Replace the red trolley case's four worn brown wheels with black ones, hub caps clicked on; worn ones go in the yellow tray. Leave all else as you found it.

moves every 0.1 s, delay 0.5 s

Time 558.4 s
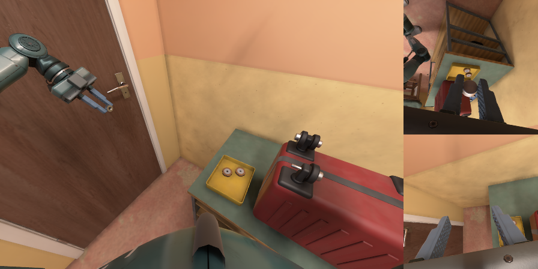C541 R537476348508574566588526460062e582482277 L418562356558582506531471591021e383539281 E502541

B480464484
B480464483
B480466484
B482468485
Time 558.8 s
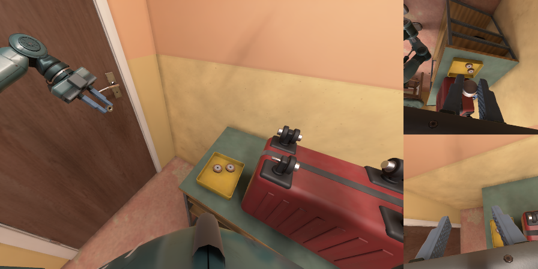C541 R537476348508574566588526460062e583482276 L418562356557582506531471591021e384539281 E502541

B484472487
B487477489
B490482492
B494488495
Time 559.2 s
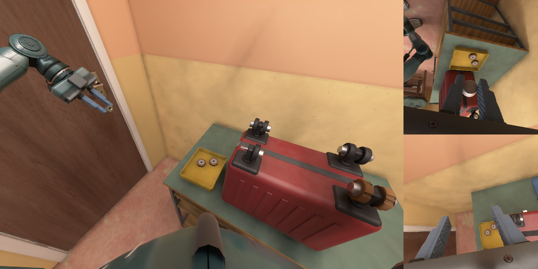C541 R537476348508574566588526460062e583482276 L418562356557582506531471591021e384539281 E502541

hold
B498497498
B497493497
B494486494
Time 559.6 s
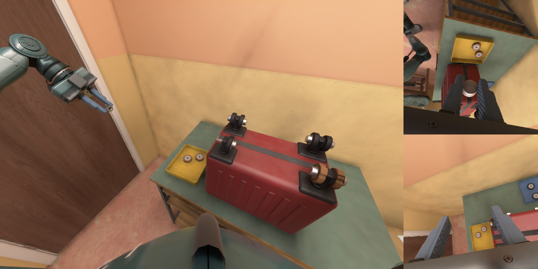C540 R537476348507574566588526460062e581482278 L418561356557582506531471591021e382539281 E502541

B492479491
B489474489
B487469488
B486466487
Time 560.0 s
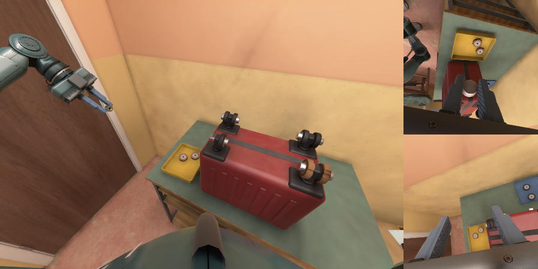C541 R537476348508574566588526460062e582482277 L418562356557582506531471591021e383539281 E502541

B485464485
B484464485
B484464485
B485465485
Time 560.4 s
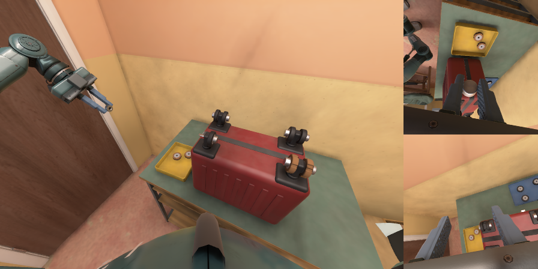C541 R537476348508574566588526460062e581482277 L418562356557582506531471591021e382539281 E502541

B486467486
B488470488
B490475490
B492480492
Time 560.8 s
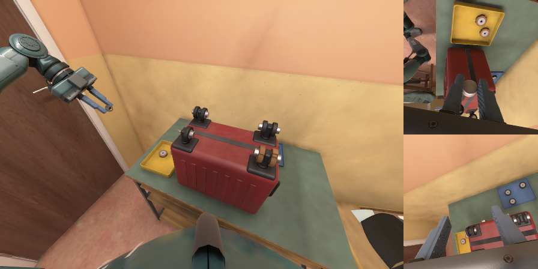C541 R537476348508574566588526460062e583482276 L418562356557582506531471591021e384539281 E502541

B494486494
B497492496
hold
hold
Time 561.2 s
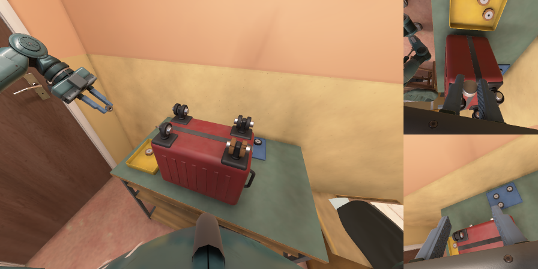C540 R537476348508574566588526460062e582482277 L418562356557582506531471591021e383539281 E502541

hold
hold
hold
hold
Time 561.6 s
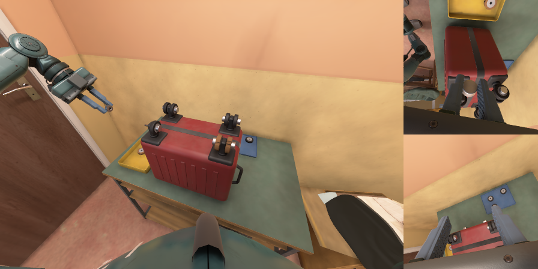C540 R537476348507574566588526460062e581482278 L418561356557582506531471591021e381539281 E502541

hold
R506507509
R514516519501499499500
R521526529501498498500
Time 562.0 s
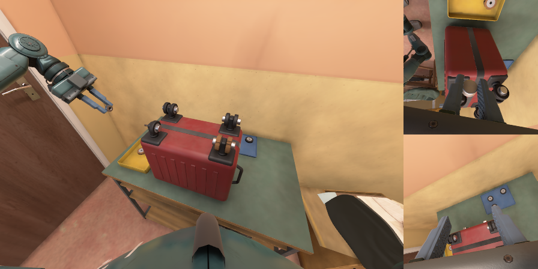C541 R537476348508574566588526460062e581482278 L418562356557582506531471591021e382539281 E502541

R523531533501498498500
R523536533501498498500
R522540532502497497500e522522508
R521543531502497497500e521522507
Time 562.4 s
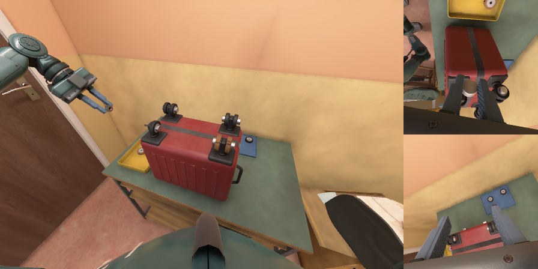C541 R541481353508574567589526461062e583484279 L418562356557582506531471591021e382539281 E502541

R520545529502497497500e520523507
R518546527502497497500e519524507
R518547525502497497500e517524506
R517548523502497497500e515524506
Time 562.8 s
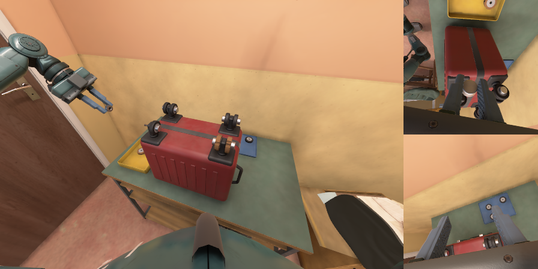C541 R550496366508572569591523465062e592493284 L418562356557582506531471591021e382539281 E502541

R516550522501497497500e514524505
R514551521502497497500e512523505
R513551520502498497500
R513551518502498497500
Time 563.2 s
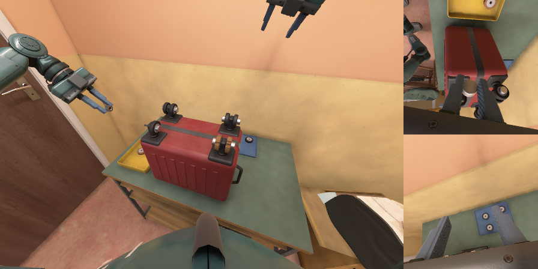C541 R557513376508570571593520469062e599503286 L418562356557582506531471591021e382539281 E502541

R512552517502497497500
R512553517502497496500
R510553516502497496500
R510553515502497497500e502521505
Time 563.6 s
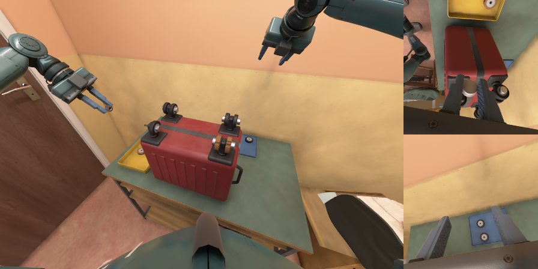C541 R563534385508568573595517473062e605513288 L418562356557582506531471591021e382539281 E502541

R510554513502497497500e501520505
R509554513502497496500
R508555512502498496500
R507555512502498497500
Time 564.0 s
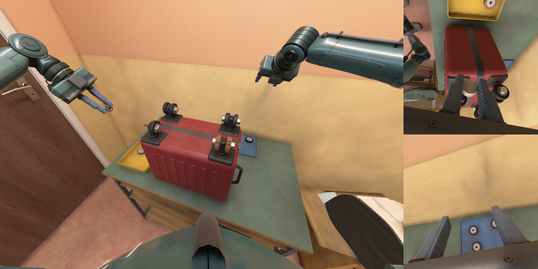C541 R568559393509566575597512478062e607523291 L418562356557582506531471591021e382539281 E502541

R507555511502497497500
R507555510501497497500
R507555509501498497500
R505555508502498497500
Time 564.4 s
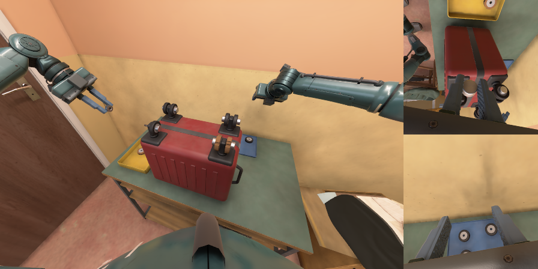C541 R571579398509564577598508482062e607533293 L418562356557582506531471591021e382539281 E502541

R505555507502498497500
R505555507502498497500
R504554506
R503549504500499499500
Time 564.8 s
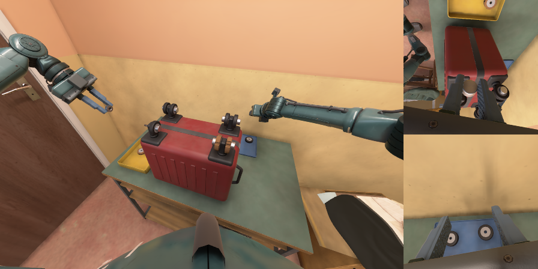C541 R575605402509561578599504486062e603545296 L418562356557582506531471591021e382539281 E502541

R502539502500500499500
R501522501
hold
hold
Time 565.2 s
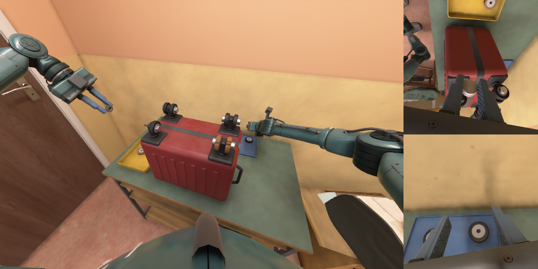C541 R576625405509560580599501488062e596559298 L418562356557582506531471591021e382539281 E502541

hold
hold
hold
R499512503500499500500
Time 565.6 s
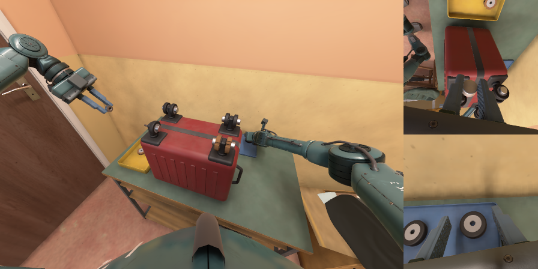C541 R577636405510559580599500488062e590566299 L418562356557582506531471591021e382539281 E502541

R498523506501498500500
R497526505
R499518503
R500511501
R500507500
hold
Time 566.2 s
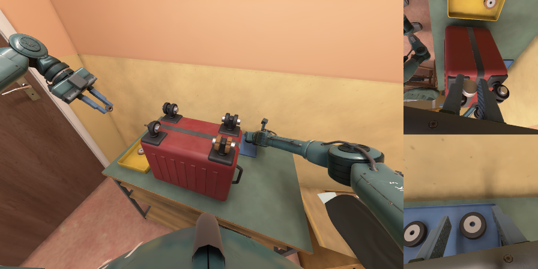C540 R577639406509559580599500489062e586569300 L418562356557582506531471591021e382539281 E502541

hold
hold
R501500500500500500460
R501500500500500500460
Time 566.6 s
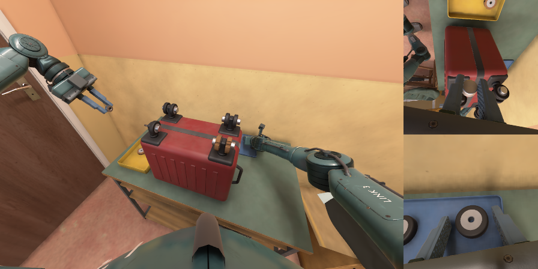C541 R576646407508559581599500490062e580574300 L418562356557582506531471591021e382539281 E502541

R500500500500500500460
R500500500500500500460
R500498500499500500490
R500490500499501502490
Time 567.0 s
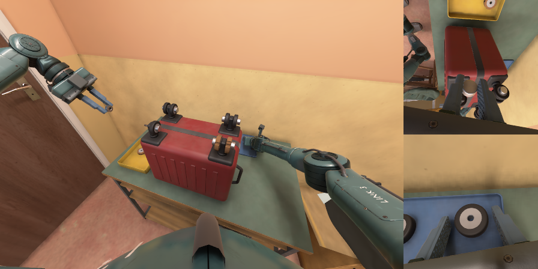C541 R576646407508559581599500490061e580574300 L418562356557582506531471591021e382539281 E502541

R500478500499503504490
R499465499499505508500
R497455498498505510500e531465499
R496448496497506512500e529461500
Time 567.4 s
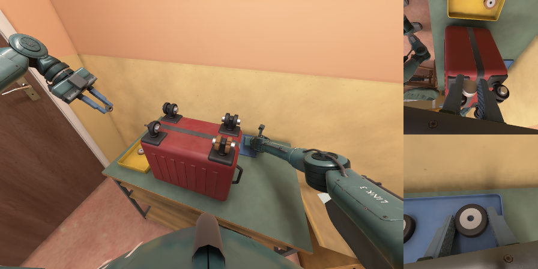C541 R576646407508559580599500490048e580574300 L418562356557582506531471591021e382539281 E502541

R494446494497507513500e526463497
R492446492496509514500e522465494
R489446491496509514500
R486447490496509515500
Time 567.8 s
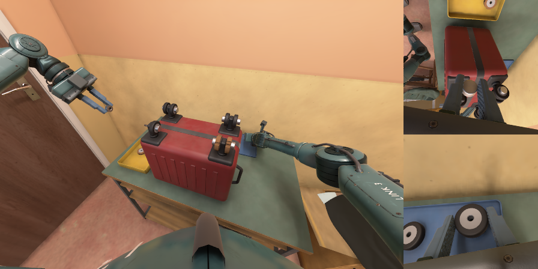C541 R576633407507561579598510484048e590564300 L418562356557582506531471591021e382539281 E502541

R483448488496510515500
R479450486495510516500
R476452484495510516500
R472456482495511516500
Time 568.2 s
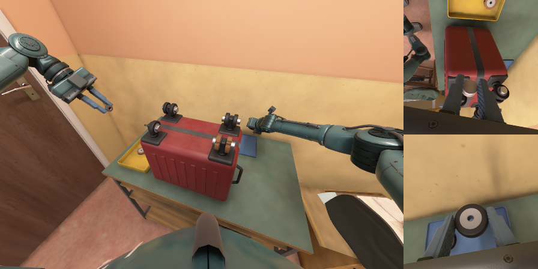C541 R573610404504566575592527472048e600549298 L418562356557582506531471591021e382539281 E502541

R468459481495511517500e498480501
R463463479494511517500
R461466477493511517500
R458470476493511516500
